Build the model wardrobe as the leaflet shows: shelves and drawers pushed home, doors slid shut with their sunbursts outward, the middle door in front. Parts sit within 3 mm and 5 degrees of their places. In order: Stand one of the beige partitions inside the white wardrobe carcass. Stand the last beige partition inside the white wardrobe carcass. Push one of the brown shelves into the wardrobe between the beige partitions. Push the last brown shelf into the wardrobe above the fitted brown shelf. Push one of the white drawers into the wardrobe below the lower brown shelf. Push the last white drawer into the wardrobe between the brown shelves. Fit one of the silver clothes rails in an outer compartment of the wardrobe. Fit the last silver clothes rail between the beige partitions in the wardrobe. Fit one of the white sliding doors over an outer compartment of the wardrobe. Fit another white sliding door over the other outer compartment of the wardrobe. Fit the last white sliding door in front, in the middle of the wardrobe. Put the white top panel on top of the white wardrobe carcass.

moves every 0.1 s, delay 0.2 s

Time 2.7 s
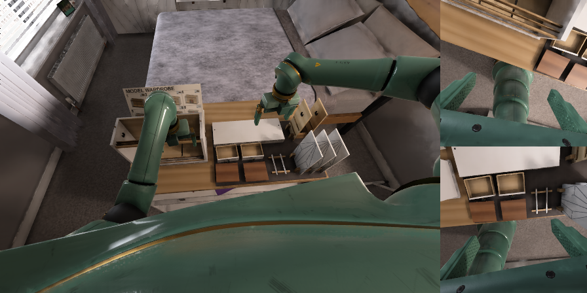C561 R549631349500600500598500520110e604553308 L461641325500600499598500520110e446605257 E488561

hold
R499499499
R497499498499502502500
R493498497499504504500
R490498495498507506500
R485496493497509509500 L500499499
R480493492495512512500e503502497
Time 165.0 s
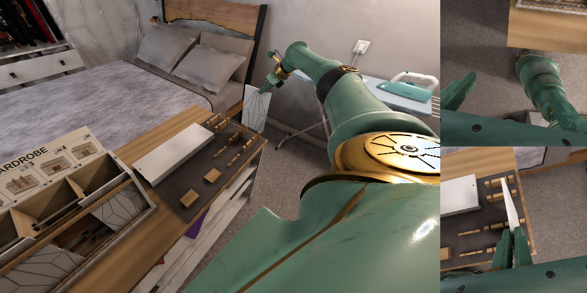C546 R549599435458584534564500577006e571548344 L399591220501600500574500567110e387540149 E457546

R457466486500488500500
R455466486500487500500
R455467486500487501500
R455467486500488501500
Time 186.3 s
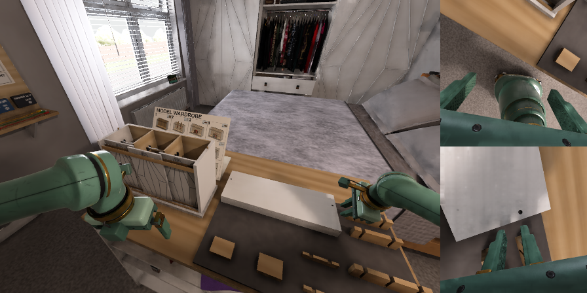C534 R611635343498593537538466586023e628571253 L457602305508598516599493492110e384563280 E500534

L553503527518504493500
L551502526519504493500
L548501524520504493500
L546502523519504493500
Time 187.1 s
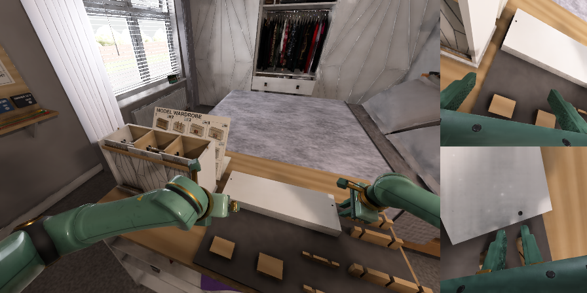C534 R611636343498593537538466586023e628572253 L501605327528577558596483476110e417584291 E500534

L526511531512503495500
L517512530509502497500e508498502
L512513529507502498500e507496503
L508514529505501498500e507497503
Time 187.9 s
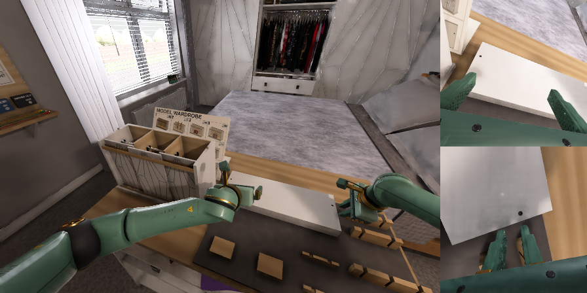C534 R611636343498593537538466586023e628572253 L521615353539555574592481466110e430587292 E500534

L498517530
L498518531e514492506
L498517530
L497515527
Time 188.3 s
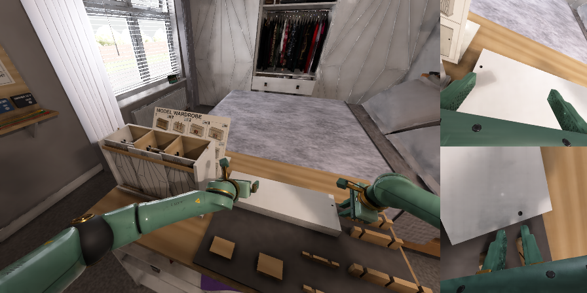C534 R611636343498593537538466586023e628572253 L521623366540554574592480465110e435586294 E500534

L497513522
L498507514
L498502505
hold
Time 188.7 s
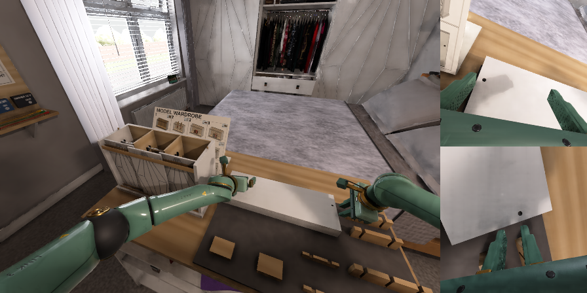C534 R611636343498593537538466586023e628572253 L522629377540554574592480465110e443583295 E500534

hold
hold
hold
R499507500 L499506499
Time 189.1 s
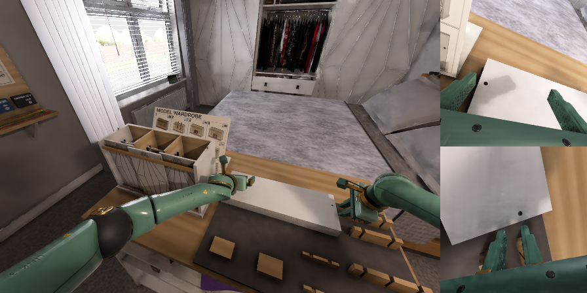C534 R611636343498593537538466586023e628572253 L521630379540554574592481465110e443583295 E500534

R498514500 L499511498500500501500
R498518500 L500514498
R498516499 L501512498
R499510499 L501512498
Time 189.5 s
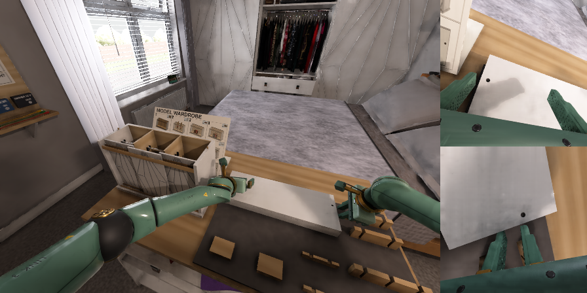C534 R611640343498593537538466586023e627573254 L521633378539554574592481465110e444584295 E500534

L501510499
L500506500
hold
L500500499
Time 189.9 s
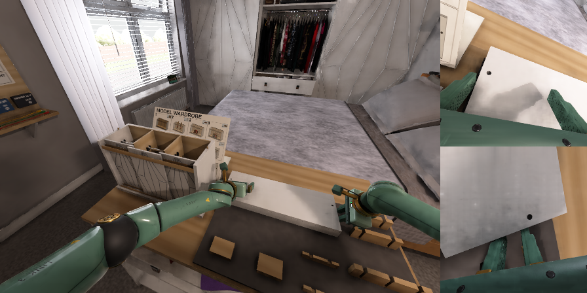C534 R611644343498593537538466586023e626575254 L521638378539554574592481465110e447586293 E500534

hold
hold
R497499501 L502499499
R494499502 L505499498
R493499502 L507499497
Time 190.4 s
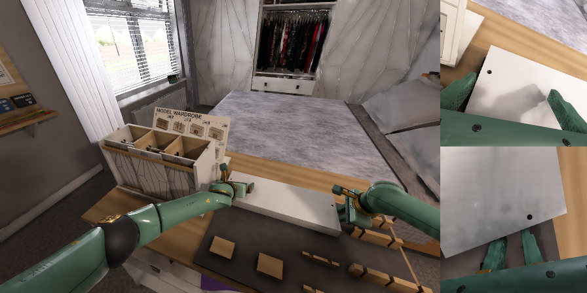C534 R611644343498593537538466586023e626575254 L521639378539554574592481465110e447587293 E500534

R491499502501500500500 L508499496499500499500
L509499496
hold
hold
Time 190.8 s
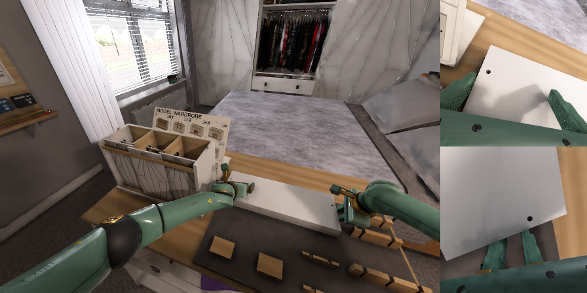C534 R610644344500593537538466586022e625575255 L522639378537555575593483467110e448587293 E500534

R491489502 L509488495
R491477502 L509477494
R492466500 L509465492
R492461496 L510459488
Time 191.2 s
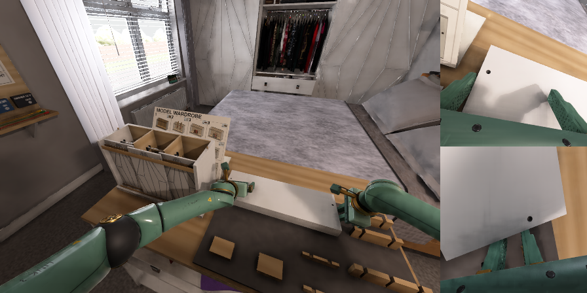C534 R610641343500593537538466586022e626575254 L521636378537555575593483467110e448586293 E500534

R492454492 L510453486e485487508
R492448491 L510448484e486483509
R492444490 L510444483e488482509
R491444489 L509442483e491482509
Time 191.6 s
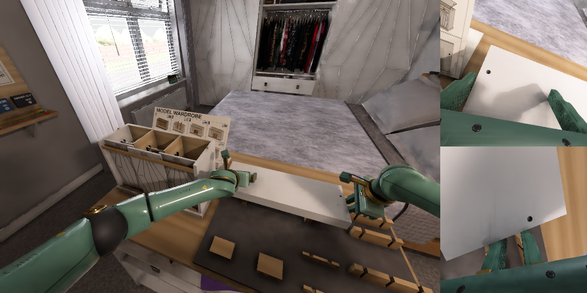C534 R610624340500593537538465586022e630568251 L522620375537555575593483467110e441582296 E500534

R490444489 L508442483e493481509
R489444491 L507443483e495479508
R483445492 L501444485e492478507
R476447494 L494446487e488476507
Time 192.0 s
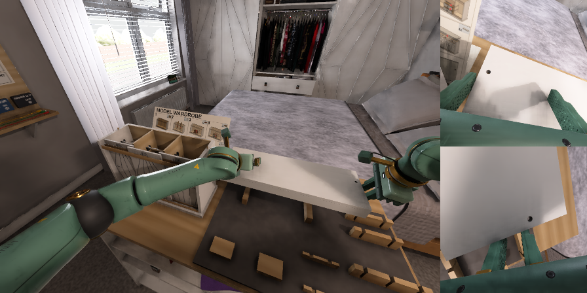C534 R609601335500593537538465586023e634558247 L521597370536555575593483467110e436575299 E500534

R465454499 L483453491
R457462503 L474461496
R449472507 L467471500
R445481510 L463479503
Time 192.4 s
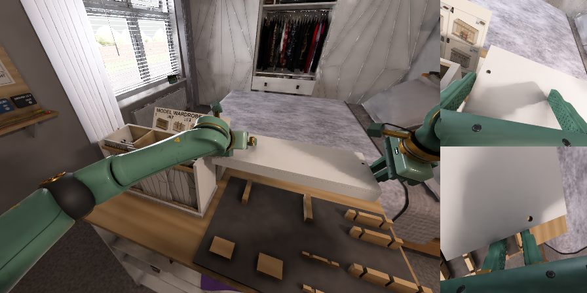C534 R601581333500593537538465586022e633553250 L513576368536555575593483467110e429565302 E500534

R443489513 L461488506
R442494514 L461494508
R442497514 L460497508
R442498514 L460498508
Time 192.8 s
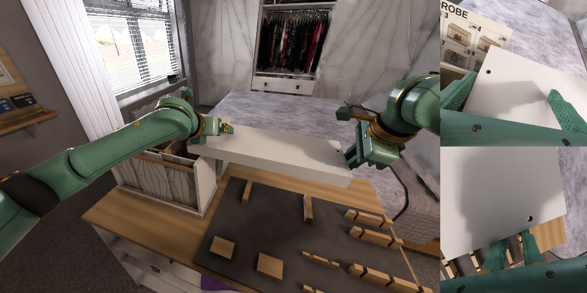C534 R582575337500593537538465586023e627552265 L494570372536555575593483467110e414561300 E500534

R442499514 L460498508
R442499514 L461498508e473496485
R442498514 L461498509
R442498514 L461498509
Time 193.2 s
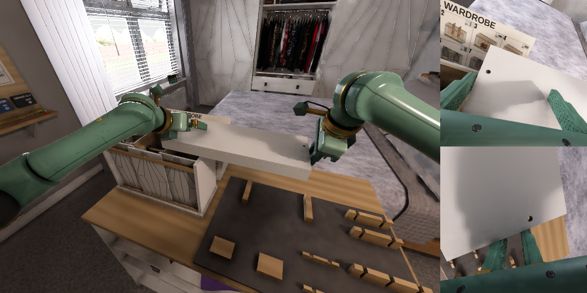C534 R561575344500593537538466586023e615552280 L473570378537555575593483467110e401561294 E500534

R443498514 L461498509
R443498513e455499525 L461498509
R443498513e453500522 L462499509
R443498513e450498520 L461498509
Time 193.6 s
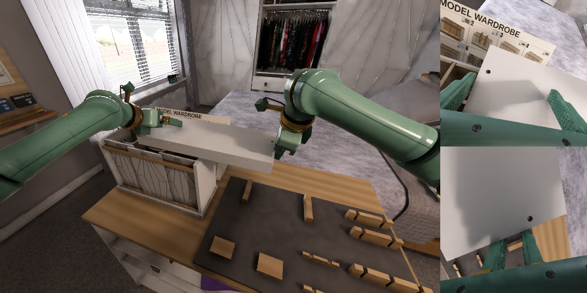C534 R540575350500593537538466586023e600550292 L452570384537555575593483467110e391559287 E500534

R443498513 L462498510
R443498513 L462498510
R443498513 L462498510
R443498513 L462498510
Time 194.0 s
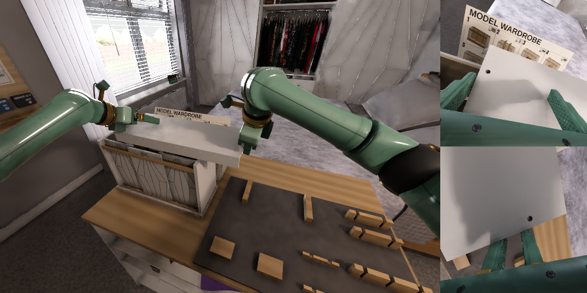C534 R520575356500593537537466586023e581549301 L431570390537555575593483467110e386558283 E500534

R447498511 L466498509
R452499509 L472498508
R462503507 L482502506
R472506504 L492506504
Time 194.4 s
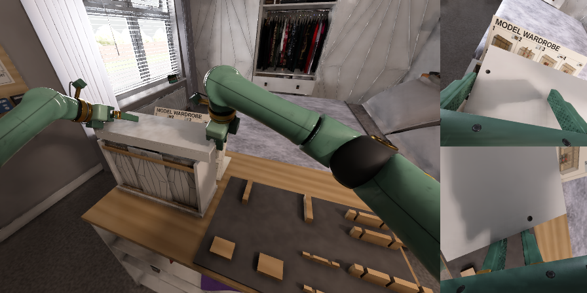C534 R500576362500593536537466587023e560546303 L411571395537555575593482467110e386557283 E500534

R482504501 L502504502
hold
R492498499 L511497498
hold
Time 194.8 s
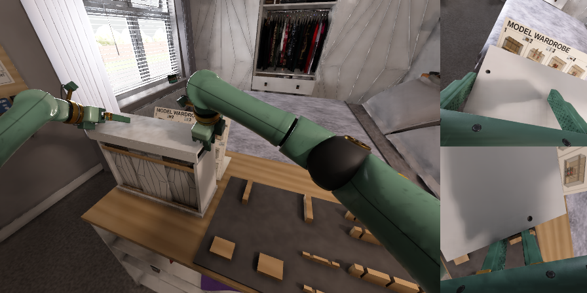C534 R492578364500593537537466586023e549546303 L404573397537555575593482467110e388557285 E500534

hold
R492504496501502502500 L513504499500503497500
R493509494 L515510500500504497500
R493511496500502502500 L515512501
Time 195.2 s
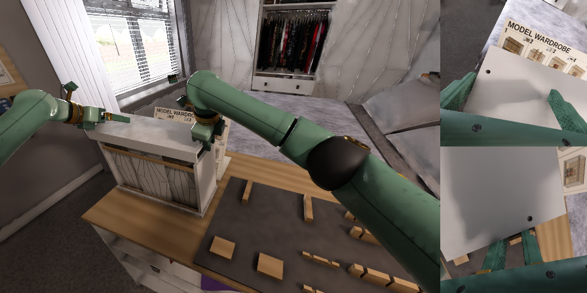C534 R492578364500593537537466586023e549546303 L403573397537555575593483467110e388557285 E500534

R493510499 L514510500500503498500
R493510499 L513509500
R493508499 L513508499
R493504500 L512504499
